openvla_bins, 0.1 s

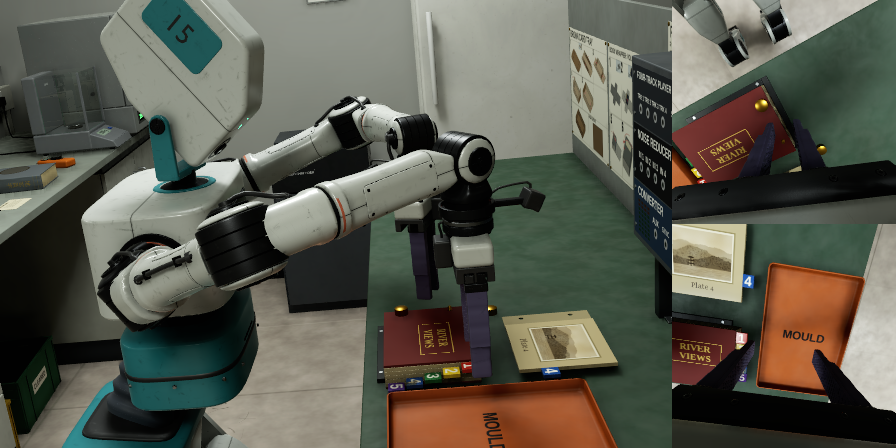R 186 164 1135, 12 95 29, -5 30 -95, 96. L 153 105 1438, 12 95 29, 37 -31 88, 31. Camera 608, -11 -95 -29

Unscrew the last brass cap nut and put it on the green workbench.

128 128 128 128 128 128 191 119 130 125 133 163 139 62
